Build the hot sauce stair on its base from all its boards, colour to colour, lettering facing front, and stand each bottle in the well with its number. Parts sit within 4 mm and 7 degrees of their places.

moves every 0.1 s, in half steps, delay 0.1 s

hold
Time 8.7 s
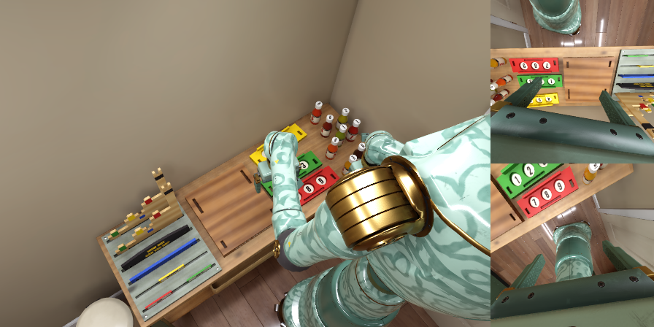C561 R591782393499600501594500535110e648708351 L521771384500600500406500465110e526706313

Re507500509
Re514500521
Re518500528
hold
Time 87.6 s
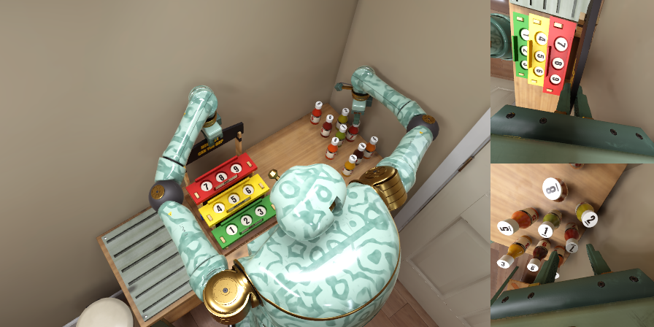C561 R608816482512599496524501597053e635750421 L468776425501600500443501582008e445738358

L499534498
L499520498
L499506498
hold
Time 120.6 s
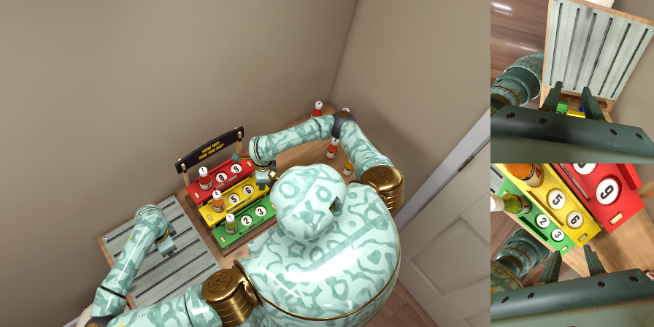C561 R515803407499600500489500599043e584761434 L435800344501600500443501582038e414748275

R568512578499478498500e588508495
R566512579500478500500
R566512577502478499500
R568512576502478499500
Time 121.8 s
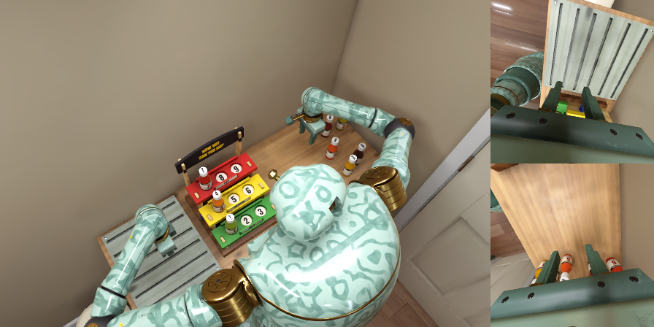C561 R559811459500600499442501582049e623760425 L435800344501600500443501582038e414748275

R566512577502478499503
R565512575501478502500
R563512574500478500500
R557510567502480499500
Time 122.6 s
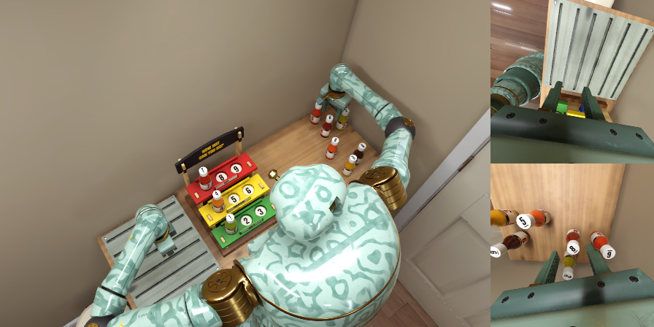C561 R582816487500600499423501563052e622760426 L435800344501600500443501582038e414748275

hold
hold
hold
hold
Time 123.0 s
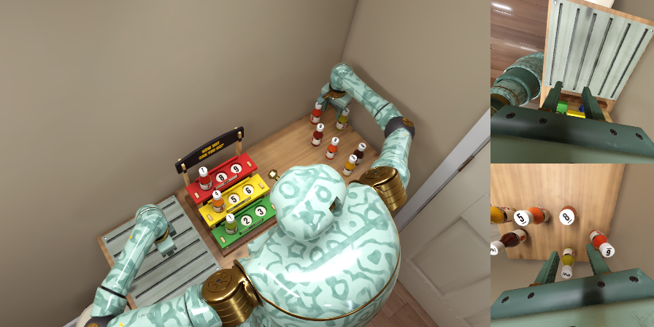C561 R582816487500600499423501563052e621760426 L435800344501600500443501582038e414748275

hold
R479498479500502500500
R459498458502504499500
R449496446502506499500
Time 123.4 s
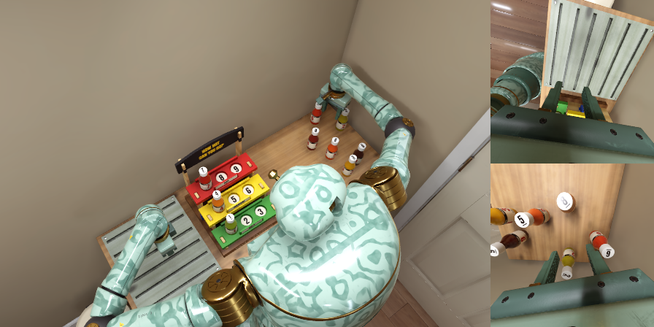C561 R579816484500600499423500564052e623760426 L435800344501600500443501582038e414748275

R446496443502506499500
R452498449500506500500
R462498461
R479498477500502500500
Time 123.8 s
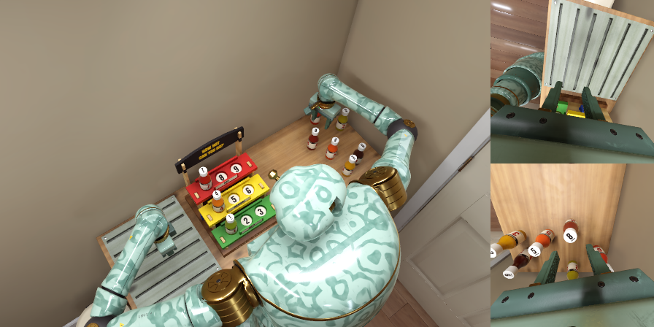C561 R568815473501600501426500568052e623761425 L435800344501600500443501582038e414748275

hold
hold
R500500500
hold
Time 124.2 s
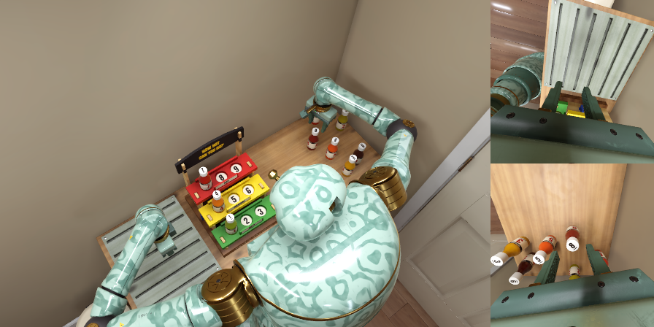C561 R567815471501600501427500568052e623761425 L435800344501600500443501582038e414748275

hold
R498528499499498502500e494520493
R498556499
R499562498500498500500
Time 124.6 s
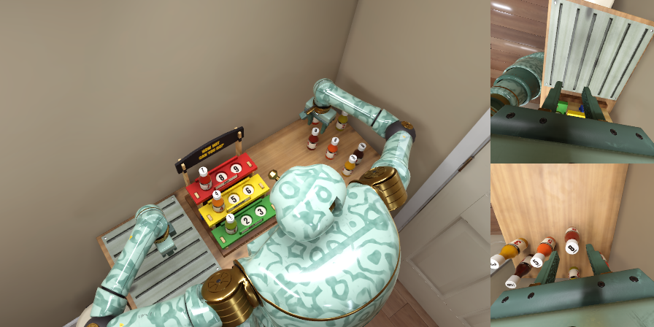C561 R566821471500600500426500567052e622765424 L435800344501600500443501582038e414748275

R500550500
R500528500
R499508498
hold
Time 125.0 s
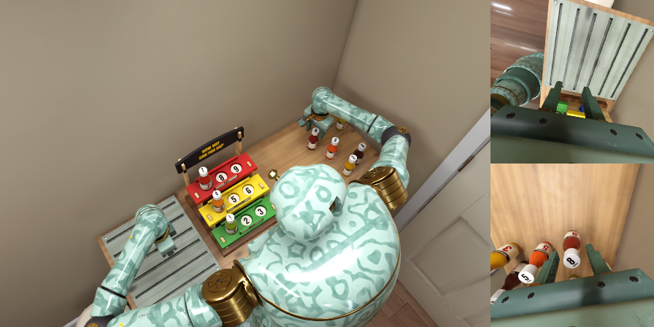C561 R566828471500600500426500567052e620768423 L435800344501600500443501582038e414748275

R502498499500500500460
R502498499500500500460
R500500500500500500468
hold
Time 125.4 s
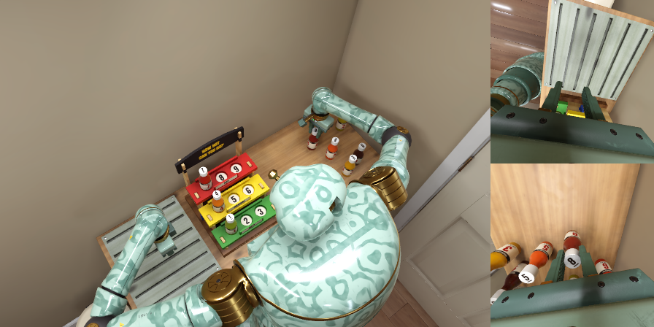C561 R566828471500600500426500567027e621768423 L435800344501600500443501582038e414748275

R498496501500502500500
R495476497500510500500
R488452493500520500500
R474442482500528500500
R461444474500534500500
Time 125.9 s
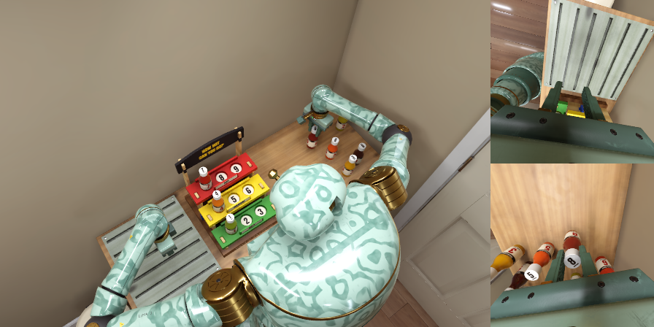C561 R564822470500600500433500574027e621765424 L435800344501600500443501582038e414748275

R452452470500536500500
R447458469500538500500
R447462467500538500500
R444464466498538501500
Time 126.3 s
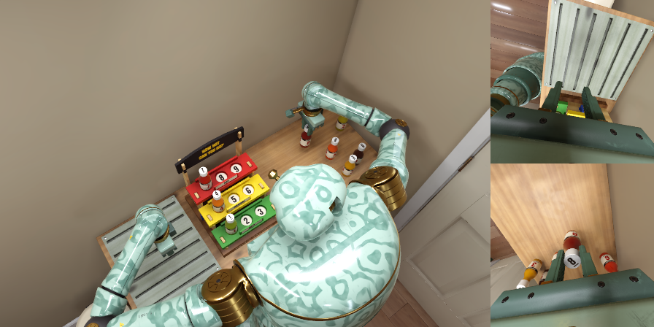C561 R554812463500600501457499590027e616762428 L435800344501600500443501582038e414748275

R444464466498538501500
R444464466500536500500
R444464466500536500500
R444464466500538500500
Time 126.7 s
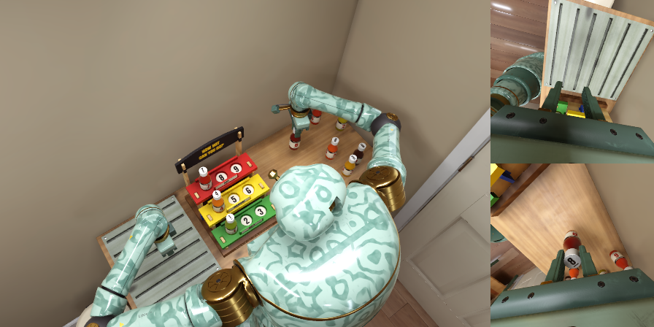C561 R541804456501600500483500599027e608758432 L435800344501600500443501582038e414748275

R447464467501538502500
R447466467500538500500
R446466465500538500500e452482514
R444464466500536500500
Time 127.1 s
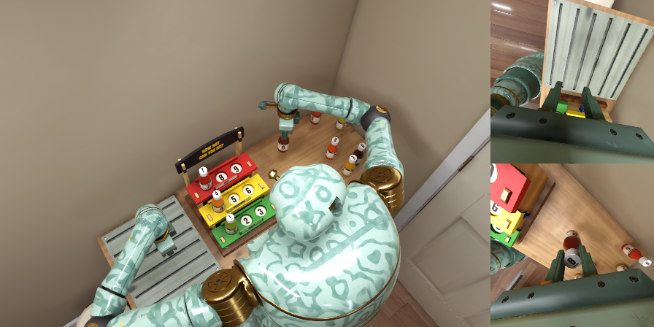C561 R529797448501600500512500599027e598754436 L435800344501600500443501582038e414748275

R444464466500536500500
R444464466500538500500
R446464465501538502500
R446464465501538502500
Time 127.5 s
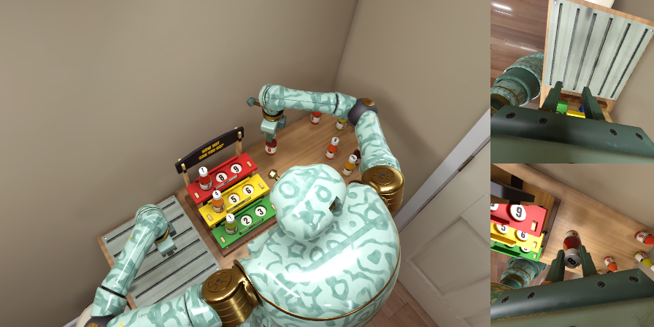C561 R517790441501600500539499592027e587747438 L435800344501600500443501582038e414748275

R446466465500538500500
R446466464498536501500
R446464464500536500500e445470495
R446464465500538500500
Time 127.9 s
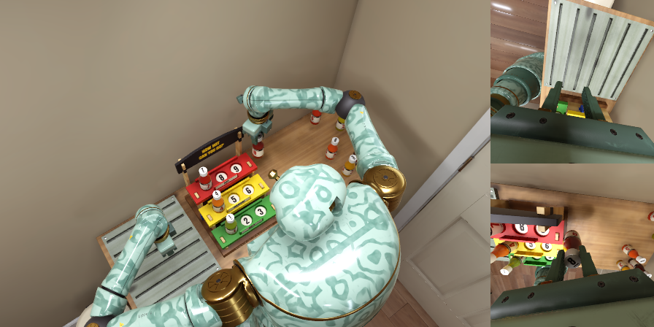C561 R505782433500600500564500577027e574739438 L435800344501600500443501582038e414748275

R446464465501538502500
R446464465501536502500
R446464464500536500500
R446466464500536500500
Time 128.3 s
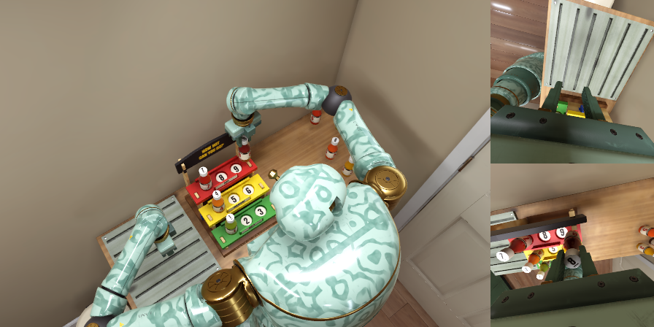C561 R493775426500600500583500556027e562730435 L435800344501600500443501582038e414748275

R443472462501536502500
R443482462501536502500
R448506465500536500500e449496473
R456528471500536500500
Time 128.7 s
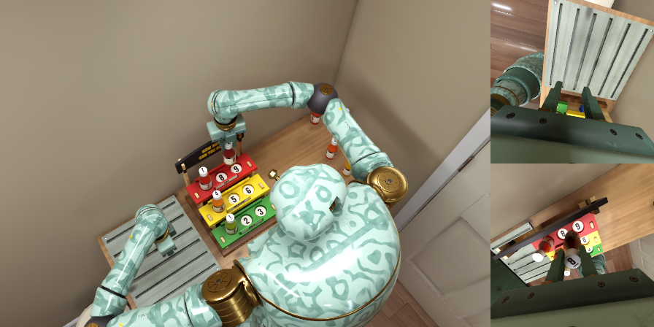C561 R480771417500600500595500531027e550724430 L435800344501600500443501582038e414748275

R472542483501532502500
R487542491501524502500
R499528496500514500500
R502508499
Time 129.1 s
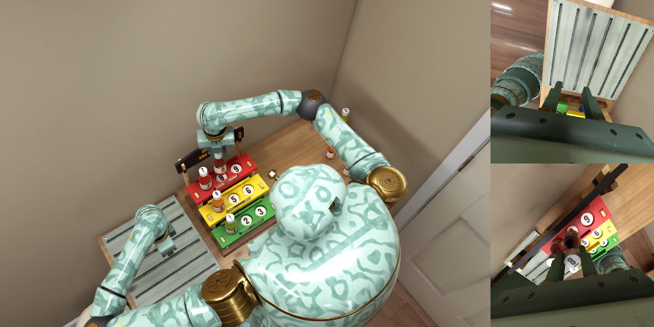C561 R475779414500600500600500509027e546728428 L435800344501600500443501582038e414748275

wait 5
R502498499
hold
hold
R504524499
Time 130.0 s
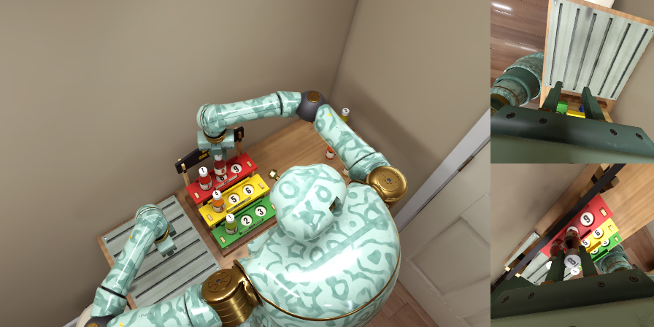C561 R475780414500600500600500509027e546728428 L435800344501600500443501582038e414748275

R504546499501500502500
R502542499
R502526499
R502520499
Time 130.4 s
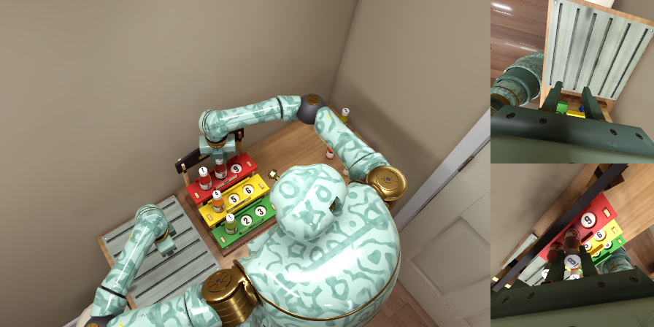C561 R475788414499600500600501509027e547734428 L435800344501600500443501582038e414748275

R502520499
hold
R500502500
hold
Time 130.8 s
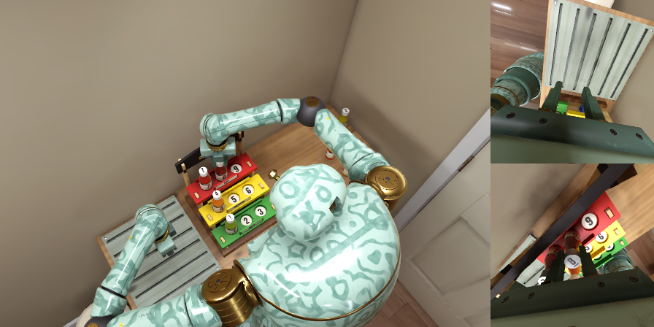C561 R476791414499600500600501509027e547735428 L435800344501600500443501582038e414748275

hold
R502502499500500500513
hold
hold
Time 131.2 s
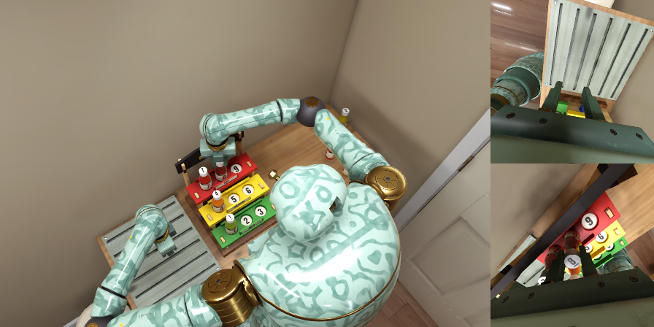C561 R476791414500600500600500509040e547736428 L435800344501600500443501582038e414748275

hold
R499480498
R500446500
R509430504500492500500
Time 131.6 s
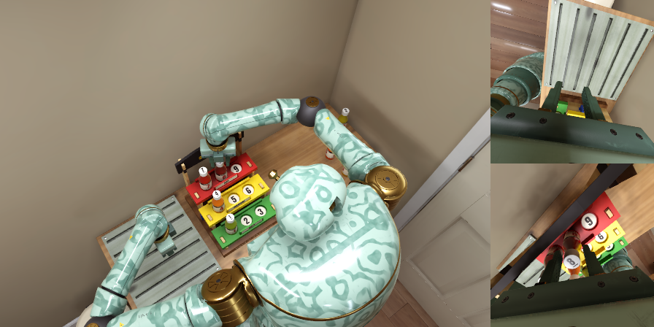C561 R476788414499600500600501509040e547732428 L435800344501600500443501582038e414748275

R530440510500476500500e523476514
R549466517498466501500
R561492524496462499500
R565510525498462499503
